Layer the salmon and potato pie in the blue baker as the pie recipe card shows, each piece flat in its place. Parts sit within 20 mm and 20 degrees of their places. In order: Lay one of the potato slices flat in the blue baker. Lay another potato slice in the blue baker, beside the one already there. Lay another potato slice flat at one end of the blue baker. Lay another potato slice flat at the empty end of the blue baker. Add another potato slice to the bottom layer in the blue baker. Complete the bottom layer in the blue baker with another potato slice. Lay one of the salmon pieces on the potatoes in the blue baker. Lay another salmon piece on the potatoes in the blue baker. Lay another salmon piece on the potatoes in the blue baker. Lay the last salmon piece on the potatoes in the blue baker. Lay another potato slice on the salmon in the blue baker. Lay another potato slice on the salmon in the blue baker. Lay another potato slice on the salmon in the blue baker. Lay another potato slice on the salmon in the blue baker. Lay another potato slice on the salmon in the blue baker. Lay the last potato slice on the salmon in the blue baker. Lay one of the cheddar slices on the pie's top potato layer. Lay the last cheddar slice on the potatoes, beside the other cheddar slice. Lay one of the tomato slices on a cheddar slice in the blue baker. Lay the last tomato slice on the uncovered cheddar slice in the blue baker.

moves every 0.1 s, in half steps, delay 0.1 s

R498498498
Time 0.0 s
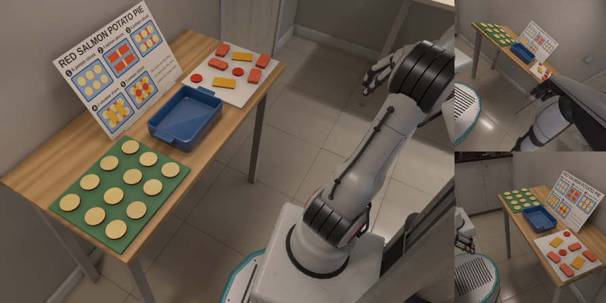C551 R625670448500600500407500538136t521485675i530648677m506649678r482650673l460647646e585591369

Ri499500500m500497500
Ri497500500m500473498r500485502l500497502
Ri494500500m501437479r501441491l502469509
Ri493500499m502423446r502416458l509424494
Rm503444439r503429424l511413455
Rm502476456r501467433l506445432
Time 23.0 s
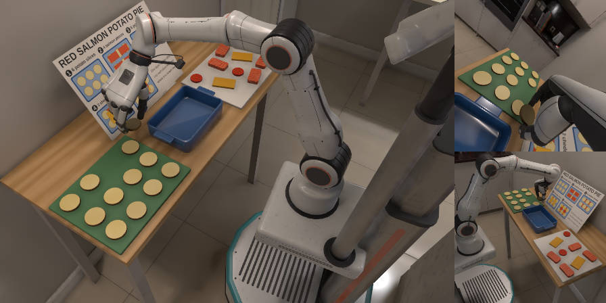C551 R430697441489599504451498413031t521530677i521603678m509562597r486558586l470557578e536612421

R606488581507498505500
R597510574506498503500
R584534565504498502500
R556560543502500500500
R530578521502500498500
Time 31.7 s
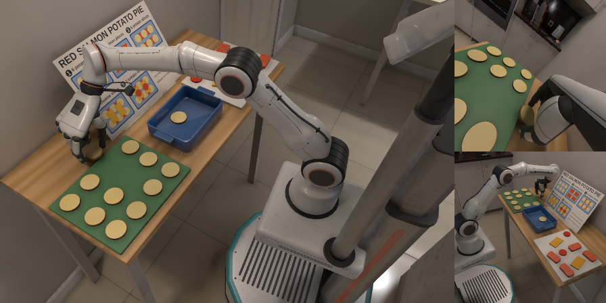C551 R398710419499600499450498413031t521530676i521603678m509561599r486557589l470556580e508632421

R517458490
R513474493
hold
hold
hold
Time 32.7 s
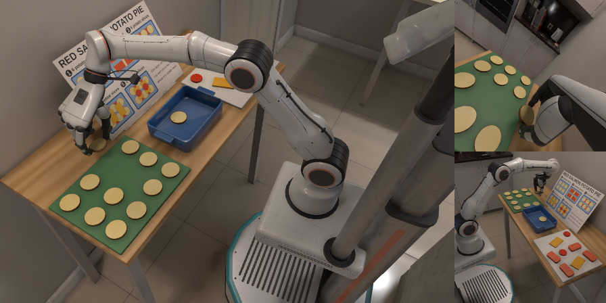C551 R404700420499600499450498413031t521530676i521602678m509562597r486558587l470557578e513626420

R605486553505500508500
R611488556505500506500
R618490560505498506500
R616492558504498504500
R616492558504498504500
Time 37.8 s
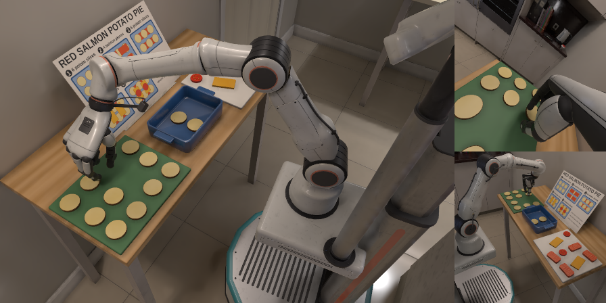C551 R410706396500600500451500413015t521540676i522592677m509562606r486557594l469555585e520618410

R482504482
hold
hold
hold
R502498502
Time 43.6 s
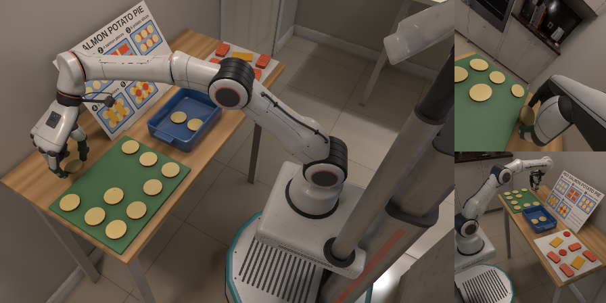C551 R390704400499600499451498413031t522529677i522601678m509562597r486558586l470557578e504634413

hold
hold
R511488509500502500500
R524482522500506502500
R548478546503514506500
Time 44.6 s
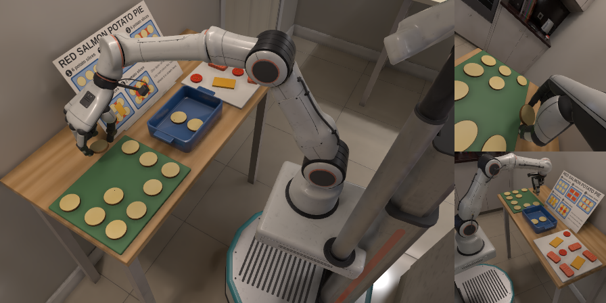C551 R408699418492600504435498424031t522529677i522601678m509562597r486558586l470557578e528614415

R592494586510526505500
R592494588510526505500
R590492588512528503500
R590492586512528503500
R588494584512526503500
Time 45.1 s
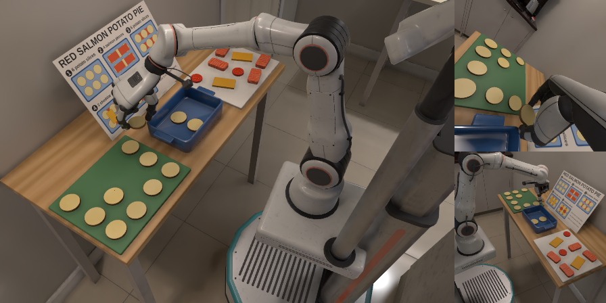C551 R432697443488598514417498444031t522529677i522601678m509562597r486558586l470557578e552604411

R588494586512526501500
R588496586512528501500
R586500585512528501500
R582514581512526499500
R569530572512522499500
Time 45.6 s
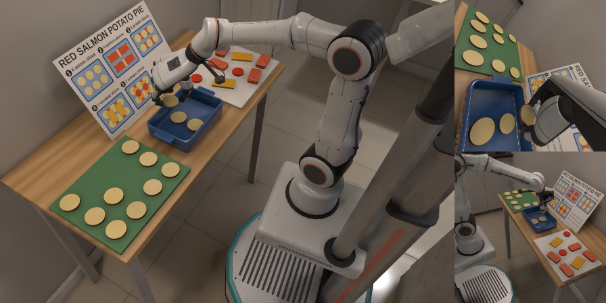C551 R456697467489596526406498467031t522529677i522601678m509562597r486558586l470557578e568602403

R549554552508516497500
R529570528506510497500
R513564511
R504544504
R498520502t500503500i500498500m500500501r500500501l500500501
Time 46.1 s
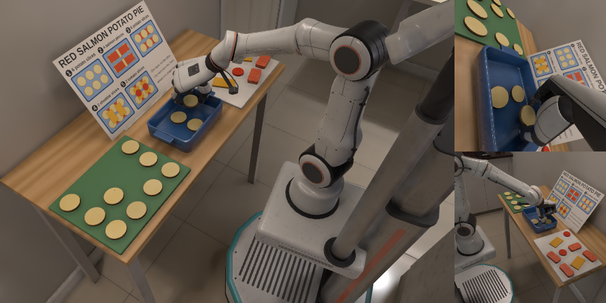C551 R468711479493594532402499480031t522529677i522601678m509562597r486558586l470557578e568602404

Rt500499500i500503500m500499504r500500503l500500502
Rt500496500i500507500m500498506r500498505l500500504
Ri500506500r500498505
Rt500497500i500505500m500501504r500500503
Ri500501500r500501502l500500502
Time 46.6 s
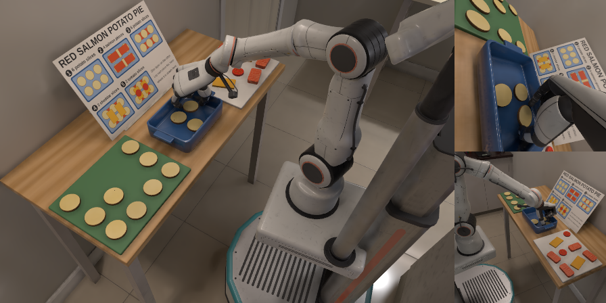C551 R468713479493594533402500480036t521526677i521607678m509560603r486556591l469557582e567602405

Rr500501502
R502500498l501499501
Rl501499501
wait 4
R500500500
hold
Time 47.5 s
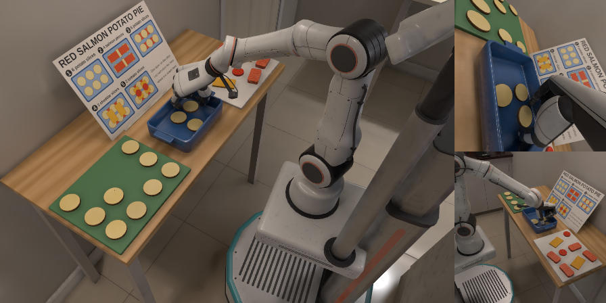C551 R468714479493594533402500479039t522524677i521608678m509562605r486557594l470556584e567602405

R500500498
hold
hold
R500478500
R498454498
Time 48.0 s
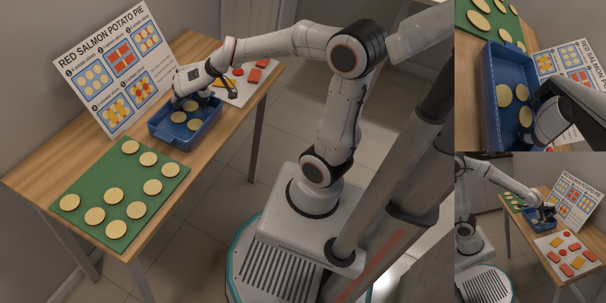C551 R468714479493594533402500479039t522524677i521608678m509562605r486557594l470556584e567602405

R489426487500506500500
R475416472498512500500t500504500i500497500
R460430455496516500500t500510500i500491500
R451462444496520500500t500513500i500487500
R446480441496522500500t500512500i500487500
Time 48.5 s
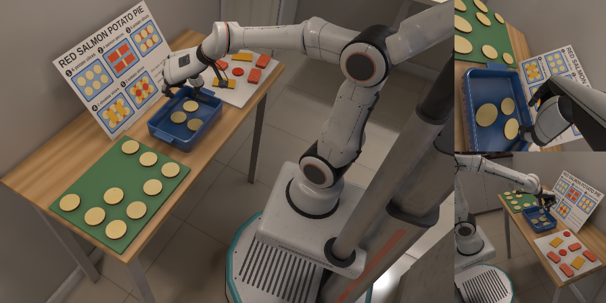C551 R461696472496595532401500489030t522530677i522603678m509562605r486557594l470556584e573602399

R446488439496522500500t500503499i500496499r500500499
R448500438494522503500t500504499i500496499m500500496r500500496l500500497
R450506440494520503500t500502500i500498500m500500501r500500499l501500500
R448506440496522502500t500502500i500496500m499500500l500500499
R446508439496522502500t500501500m500500498r500501498l500500498
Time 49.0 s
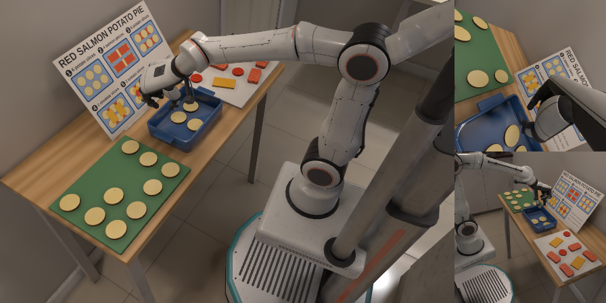C551 R448695455503596528400500510016t522540676i522593678m509562604r486557592l470556583e571602401

R444508435496522504500t500499500i499500500m500500501r500500501l500500501
R441510429494526503500t500503500i500498500m500500499r499500500l501500500
R433512420494530503500t499500500i499502500m500500503r500500503l500500502
R426520414494532505500i500501500l500500501
R428528416494530505500
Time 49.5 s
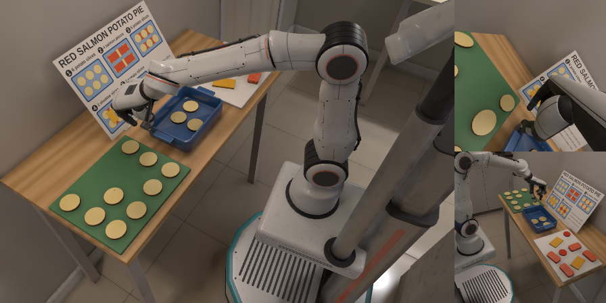C551 R431699435508597523406499535014t521541676i522592678m509562604r486557593l470556584e558603402

R446536437496524504500
R471540464498514504500
R491532487
R500514498
hold
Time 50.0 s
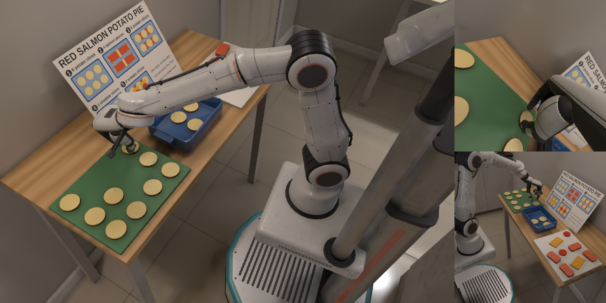C551 R421708423509598519413498549016t521540676i522592678m509562605r486557594l469556584e543606400

hold
R504498502498500500500
hold
hold
R500510496
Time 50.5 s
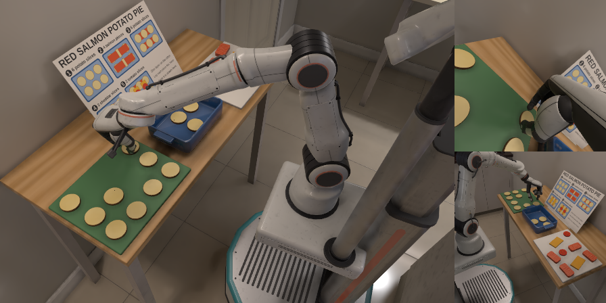C551 R421708423509598518413499549016t521540676i522592678m509562605r486557594l469556584e543606400

R497522492500502500500
R498526500
R504516518500502500500
R512506545
R516500563
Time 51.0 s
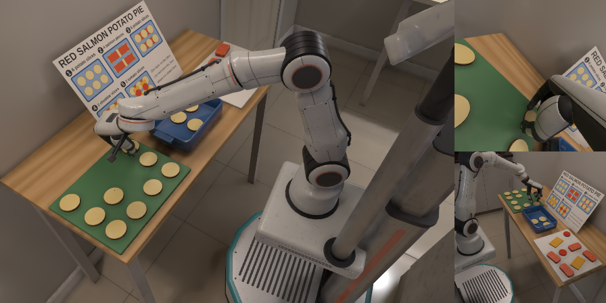C551 R420713425509598519413499550016t521540676i522593678m509562605r486557594l469556584e540607400

R515498559t501502500i500498500m499500499r500500499
R512498545t501503499i500497499m500500497r500500497l501500498
R508498523t501499500i500501500m500500498r500500498l501500499
Rt500490500i499511500m500500501r499500500l501500500
Rt499483501i499517501r500500502l500500502
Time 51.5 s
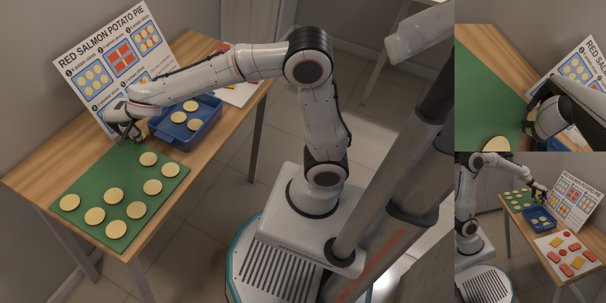C551 R423713436509598518413499550014t522541676i522592678m509562603r486557592l470556583e542607403

hold
Rt500492500i500507500r500500501
hold
hold
hold
hold
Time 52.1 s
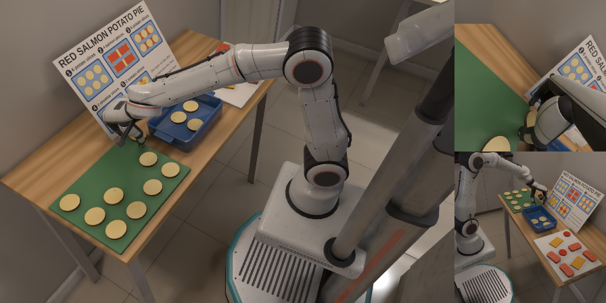C551 R423713436509598518413499550038t521525676i521608678m509562605r486557594l470556585e542607403

R502498502
R502498504
R505498506
R507498509
R509498511
R511498515
R512498517
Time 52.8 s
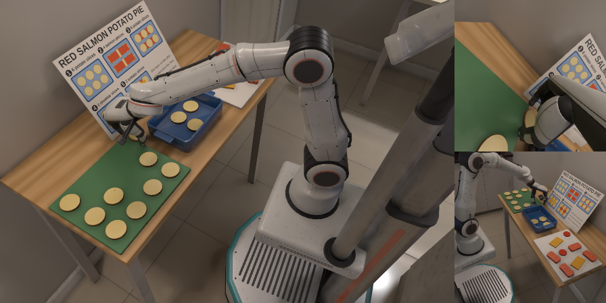C551 R424713438509598518413499550038t521525676i521608678m509562605r486557594l470556585e543606404

R512500517
R509502513
R507500507
hold
hold
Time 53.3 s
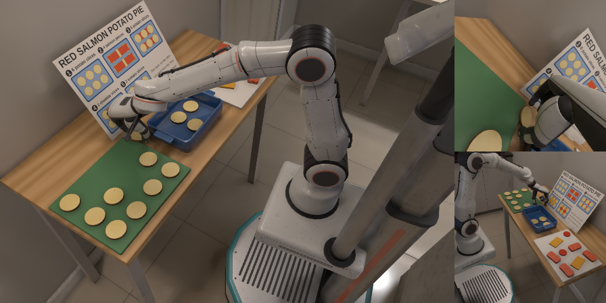C551 R426713441509598518413499550038t521525676i521608678m509562605r486557594l470556585e544606404

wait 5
R504500502
R504504502
R502506502
R502508502
R502508502
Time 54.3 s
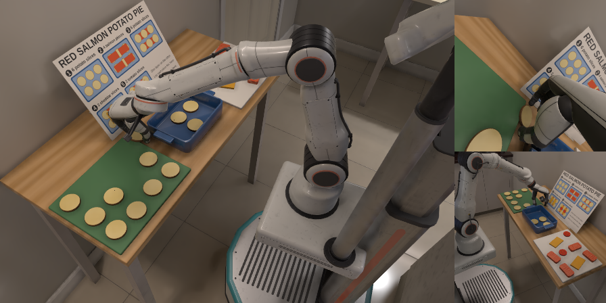C551 R426714442509598518413499550038t521525676i521608678m509562605r486557594l470556585e544606405

R502508500
R502506500
R504506500
R502498500
hold
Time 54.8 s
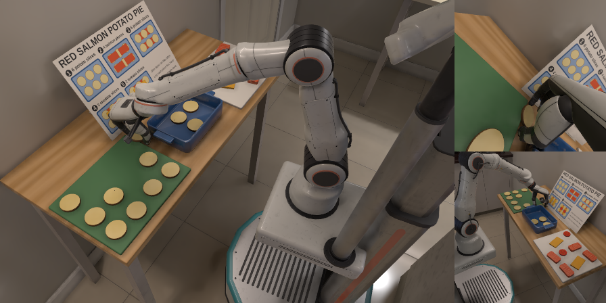C551 R426716442509598518413499550038t521525676i521608678m509562605r486557594l470556585e543606405

R502498502
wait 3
Rt500504501i500496500
Rt500505500i500495500
Rt500506500i500495500
Rt500506500i500495500
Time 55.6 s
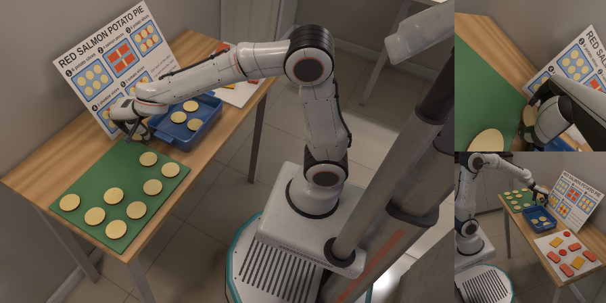C551 R426716442509598518413499550034t521528677i521605678m509562605r486557594l470556585e543606405

Rt500504499i500496499m500500499r500500499l501500499
Rt500505499i500495499m500500496r500500496l501500496
R502496500t501505499m500500495
R502488500m500500495r500500496l500500496
R502476500m500500496r500501496l500501497
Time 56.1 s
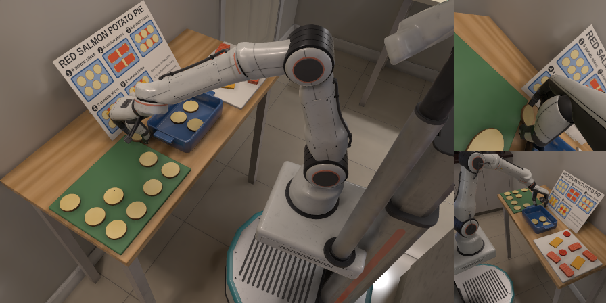C551 R426716442509598518413499550032t521529676i521603678m509562601r486557590l470556581e543606405

R500458496
R497446492
R493448487r500501499
R493460485m500501499l501500499
R495478490
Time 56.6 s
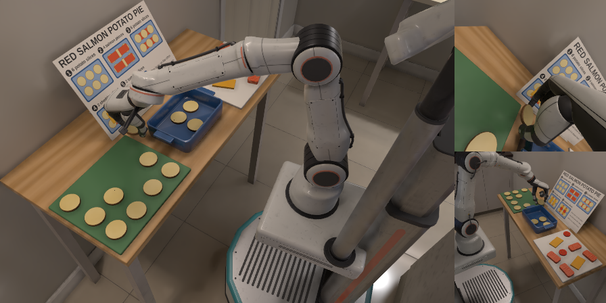C551 R425704440509598519413498550031t521530676i521603678m509562598r486558587l470557579e546605404

hold
hold
hold
hold
R514484505502492502500
R527472512503482506500
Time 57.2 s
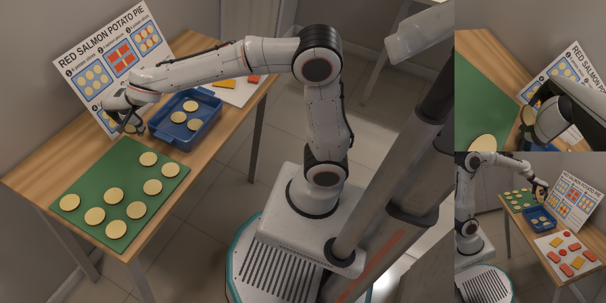C551 R424703439509598519413499549032t521530676i521603678m509563597r486558586l470557578e546605403

R542466516503472508500
R550474520501466508500
R552476521501466508500
R546478522501470508500
R538484519501474506500
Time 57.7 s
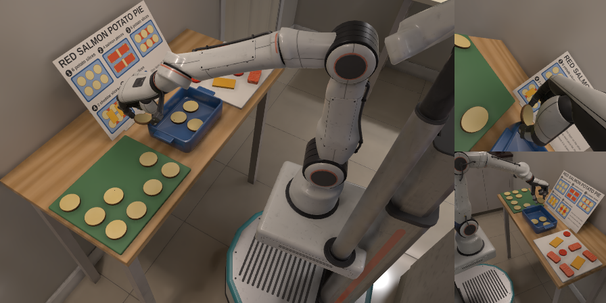C551 R435696444497597522403491523032t521530676i521603678m509563597r486558586l470557578e563602402

R531490515500478504500
R529492515500480504500
R529492515498480504500
R531492515498480504500
R531496515499480506500
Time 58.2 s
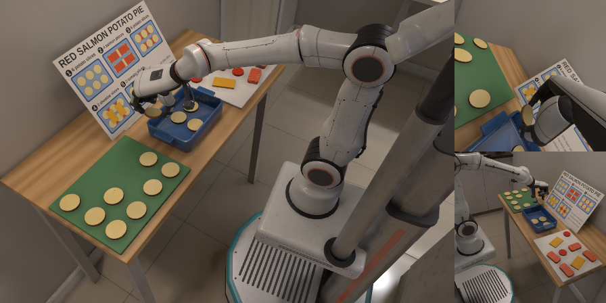C551 R443693448487597521401487502032t521530676i521603678m509563597r486558586l470557578e573602400

R531506515498480504500
R531514515498478504500
R531518515498478504500
R529524515501480506500
R523550512500484504500
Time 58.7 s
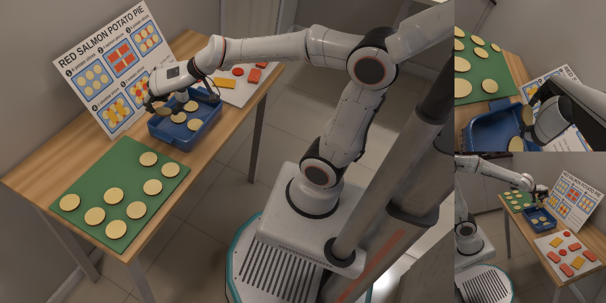C551 R450696451478596518403481483032t521530676i521603678m509563597r486558586l470557578e576602398

R515574507498488502500
R508574503
R504554502
R502526500t500502500i501498500m500499502r500500501l500500502
Rt500498500i500502500m500499506r500500503l501499503
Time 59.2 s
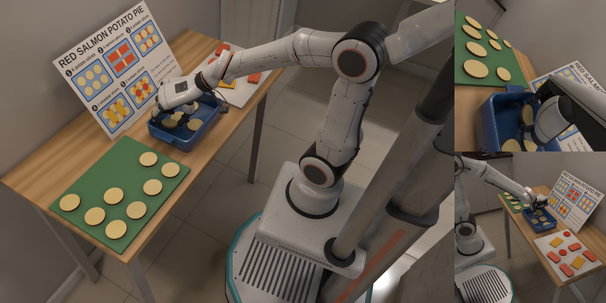C551 R453711453475596515405479476032t521530676i521603678m509563597r486558586l470557578e569602402

R502498500t500495500i500504500m500500508l501498504
Ri500504500r499500503l501498504
Ri500503500r499500503l500500503
Ri500501500m500500501r500500503l500500502
Rl500501502
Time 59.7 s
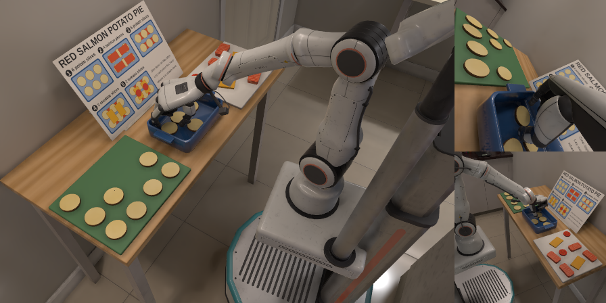C551 R453712453475596515405479476039t521525676i521608678m509562605r486558592l470555584e569602403

Rr500499502l500500501
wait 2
R502476500
R500450496500498500500
R498424482500494498500
R499414462497486494500t500503500i500497500
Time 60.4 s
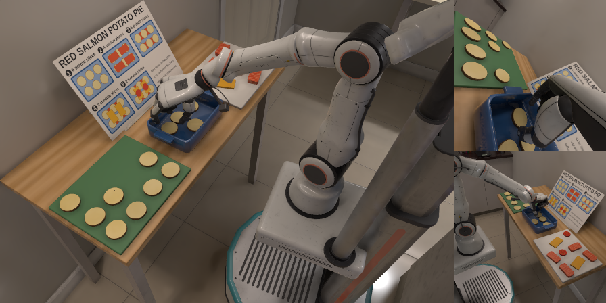C551 R453707453475596515405479476039t522525676i521608678m509562605r486557594l469555585e571602401

R498436428495472490500t500509500i500492500
R497474398493462487500t500512500i500488500
R495508380493456485500t500512500i500488500
R495528374493452485500t500501500i500498500
R495540372492450483500t500502499i500497499m500500497r500500497l501501497
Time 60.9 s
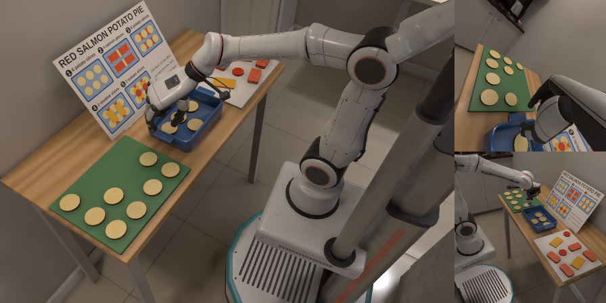C551 R453695431481598507413486452022t522536676i522597678m509562605r486557594l469555585e575602398

R494540370492452483500t500502500i500497500m500500501r500500501l501500500
R495538372494452482500t500503500m500500501r500500501
R495536382497456484500t500502501
R496528408497466488500t500501500i500498500m499500500r500500499
R498518438497476492500t500503499i500496499m500500496r500500496l500501497
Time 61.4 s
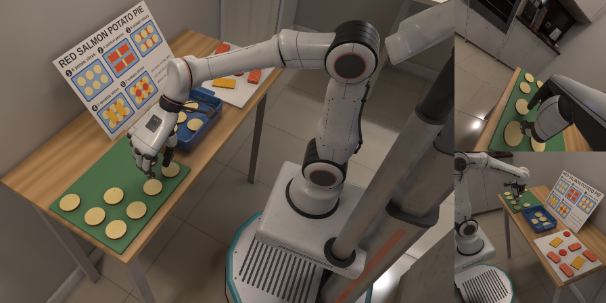C551 R452705397496600500441498420017t522539676i522593678m509562605r486557594l470555585e562602403

R499508468t500501500i500498500m499500500r500500499l500501500
R501504490496496500500i499500500m500500501r500500501l500500501
hold
hold
R512512497
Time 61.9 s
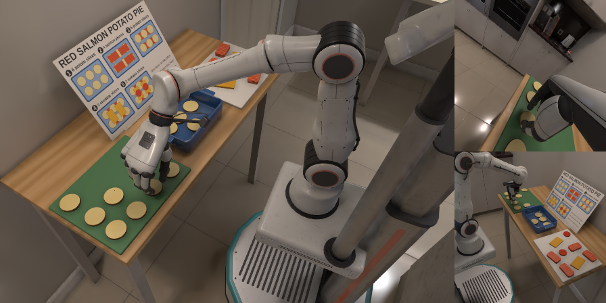C551 R452708389499600499450499413015t522540677i522592678m509562605r486557593l470555585e557603403

R518522494
R508522499i501500500
R491516509m499500500
R464510525
R439502540
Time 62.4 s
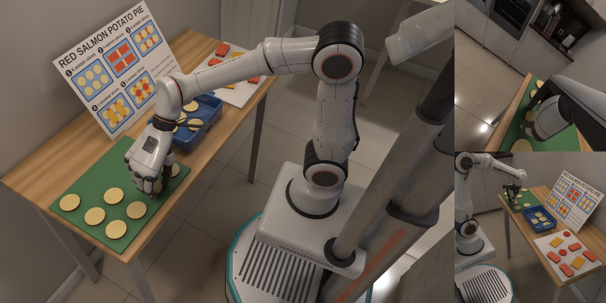C551 R453713389499600499450498413015t522540677i522592678m509562605r486557594l470555585e556603403

R422500549i498500500m501500500
R416500552
R416500550
R416500552
R416498552
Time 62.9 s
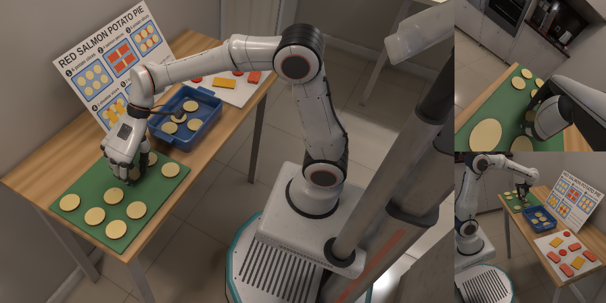C551 R432713400500600498450498413016t522540677i521593678m509562605r486557594l470555585e536609410

R416498552
R420498549
R424500547
R439500538
R456498528t500498500i500502500
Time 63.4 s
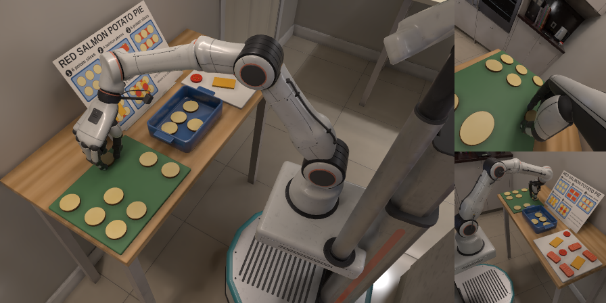C551 R410713414500600498450498413016t522540677i521593678m509562605r486557594l470555585e517622418

R479498514t499491500i500508499
Rt499483500i500514500
Rt499480499i500513500
Rt499484499
Rt500493500
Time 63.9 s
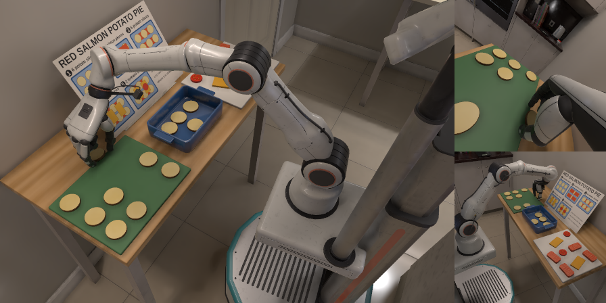C551 R404713417500600499450498413037t521526677i521605678m509562605r486557594l470555585e512627420

R502498500t500503501
R500498502t501506501
R496498504t500506500
R493498507t500504500
R491498507t500503500
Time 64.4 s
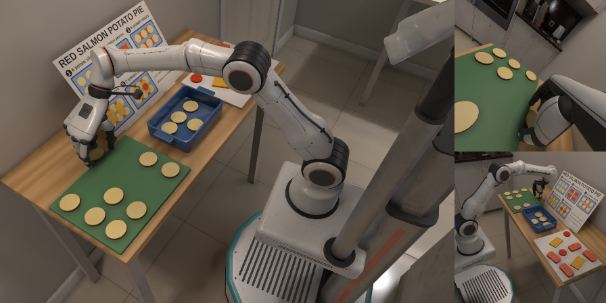C551 R403713418499600499450498413040t521523677i521608678m509562605r486557594l470555585e512627420

R489500507t500501500
R487500509
R487500509
R489504509
R494508505t500499500
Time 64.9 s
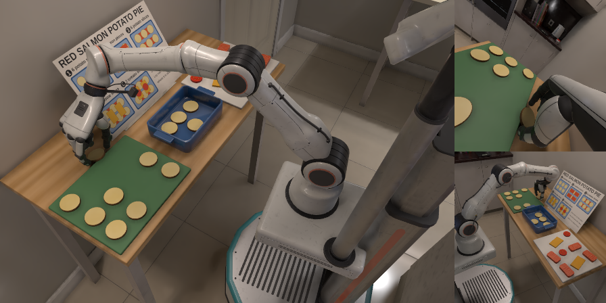C551 R399713420499600499450498413038t521525677i521608678m509562605r486557594l470555585e509631421

R498512502
R500510500
R502504500
R502500500
hold
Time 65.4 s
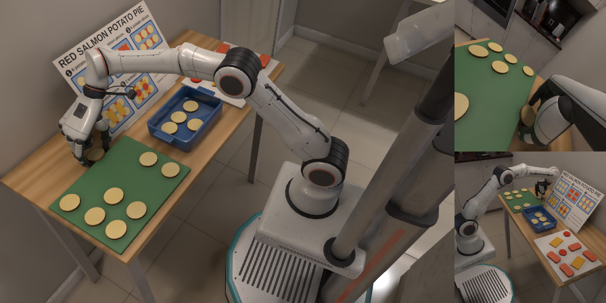C551 R398716420499600499450498413039t521525677i521608678m509562605r486557594l470555585e507633422

Rt500504500i500497500
Rt500506500i500495500
Ri500495500
Rt500505500i500495500
Rt500502500i500498500
Rt500505499i500495499m500500497r500500497l501500497
Rm500500496r500500496l501500496
R502490500m500500495r500500496
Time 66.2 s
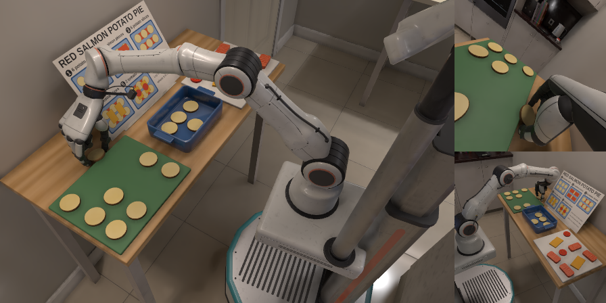C551 R398716420499600499450498413033t521529677i521604678m509562604r486557593l470555584e507633422

R504478500m500500496r500501496l500501497
R506460499m500500496l500501497
R510448497r500501497
R516448495r500501498
R517456490
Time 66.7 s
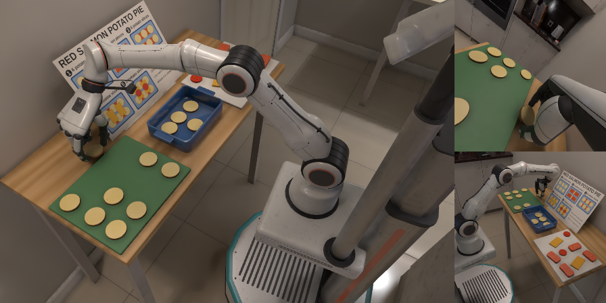C551 R399709420499600499450498413031t521529676i521603678m509562598r486558587l470557579e509631421

R511474493
R506490497
hold
hold
R521494514502504498500
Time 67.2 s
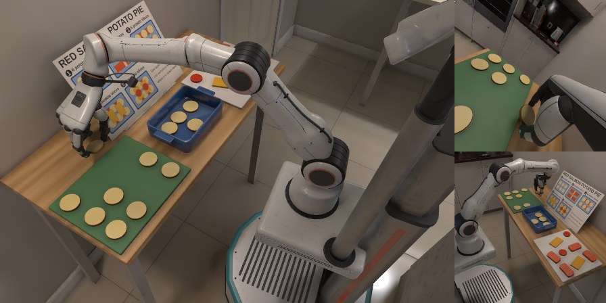C551 R401703419499600499450498413031t521530676i521603678m509562597r486558586l470557579e512628420

R545492528504510498500
R574486546508516499500
R598484559510522497500
R611480568510526495500
R611482572511526493500
